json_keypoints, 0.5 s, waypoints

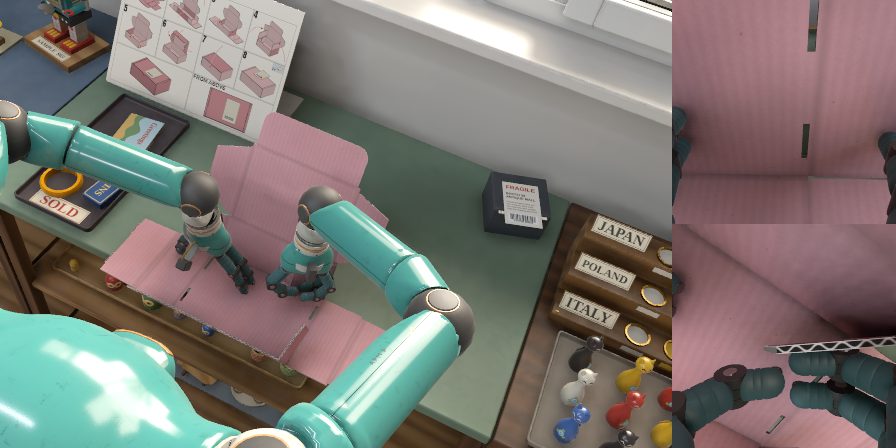R 503 -65 792, -10 5 -99, 58 -81 -10, 2, tips 0 -8 124, 12 11 126, -12 11 126. L 493 105 777, 14 -2 -99, 5 100 -1, 126, tips 0 76 145, 12 -74 147, -12 -74 146. Base. Camera -152 -328 1861, 61 20 -77, 44 -89 11
{"right": {"points": [515.1, -71.7, 910.8, 496.5, -56.5, 792.7, 509.4, -74.3, 790.4], "thumb": [0.0, -8.4, 124.0], "index": [11.5, 11.0, 126.2], "middle": [-11.5, 10.8, 126.4]}, "left": {"points": [476.4, 107.4, 896.1, 496.2, 178.0, 776.2, 489.4, 32.1, 778.2], "thumb": [0.0, 75.6, 145.3], "index": [11.5, -74.3, 146.7], "middle": [-11.5, -74.2, 146.5]}, "base": [0.0, 0.0, 0.000]}

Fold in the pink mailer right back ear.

{"right": {"points": [521.5, -54.6, 899.7, 512.6, -42.0, 780.3, 521.3, -60.0, 779.4], "thumb": [0.0, -6.5, 126.7], "index": [11.5, 7.1, 128.4], "middle": [-11.5, 7.0, 128.6]}, "left": {"points": [475.5, 109.0, 882.3, 494.9, 175.8, 762.7, 487.8, 38.2, 764.0], "thumb": [0.0, 69.3, 147.5], "index": [11.5, -69.0, 148.1], "middle": [-11.5, -74.3, 146.4]}, "base": [0.0, -0.1, 0.000]}
